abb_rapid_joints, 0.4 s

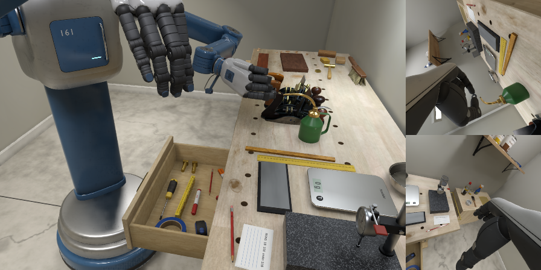R joints 95 17 -64 83 57 -99 56, 838 6 681, 0 0 -100, 100 0 0, 136, tips 21 -15 175, 30 148 177, 6 149 178, -18 150 173, -40 147 146. L joints 18 67 -32 134 -13 -78 -2, 676 497 461, 48 85 -20, -87 49 0, 3, tips 25 -48 155, 26 -83 157, 9 -63 92, -14 -60 82, -30 -59 74. Torso joints 416. Camera 1337 -226 873, -71 46 -53, 55 84 0
T_ROB_R: MoveAbsJ [94.6,16.8,-64.4,82.6,56.9,-99.0,56.0], vmax, fine, tool0;
T_ROB_R: g_MoveTo 136.3;
T_ROB_R: Set_thumb [21.2,-15.5,175.3];
T_ROB_R: Set_index [29.9,148.4,177.0];
T_ROB_R: Set_middle [5.6,149.1,178.0];
T_ROB_R: Set_ring [-17.8,149.7,172.7];
T_ROB_R: Set_little [-39.9,147.0,145.9];
T_ROB_L: MoveAbsJ [18.4,66.8,-32.3,134.5,-13.4,-77.5,-1.9], vmax, fine, tool0;
T_ROB_L: g_MoveTo 3.4;
T_ROB_L: Set_thumb [24.8,-48.2,154.9];
T_ROB_L: Set_index [25.6,-82.8,157.1];
T_ROB_L: Set_middle [9.2,-63.1,91.9];
T_ROB_L: Set_ring [-14.2,-59.8,82.2];
T_ROB_L: Set_little [-30.4,-58.7,74.5];
Set_torso [416.4];

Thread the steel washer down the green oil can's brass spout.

T_ROB_L: MoveAbsJ [17.9,66.8,-32.8,134.2,-16.0,-76.5,-1.9], vmax, fine, tool0;
T_ROB_L: g_MoveTo 0.0;
T_ROB_L: Set_thumb [25.1,-52.4,152.9];
T_ROB_L: Set_index [26.4,-78.1,155.1];
T_ROB_L: Set_middle [9.1,-63.2,92.5];
T_ROB_L: Set_ring [-14.0,-59.9,81.8];
T_ROB_L: Set_little [-29.7,-58.7,74.3];
